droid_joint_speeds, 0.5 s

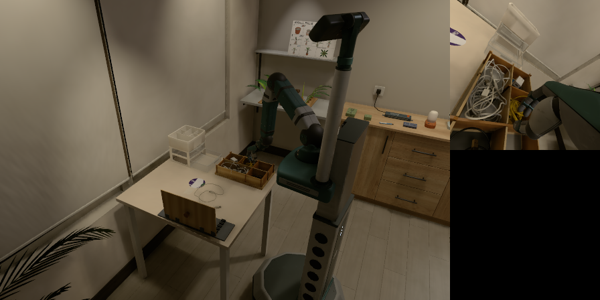R joints 27 54 123 -35 -4, 480 -198 108, -2 -4 -100, 92 -40 0, 18, tips 15 31 124, 23 63 125, 6 63 125. Torso joints 757. Base. Camera -329 1239 1151, 50 -70 -51, -82 -58 0

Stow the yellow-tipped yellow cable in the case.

[0.00, 0.08, -0.05, -0.02, 0.14, 0.81, 0.000, 0.000, 0.000, 0.000, 0.000, 0.000, 0.000, 0.000, 0.000, 0.000, 0.000, 0.000, 0.000]
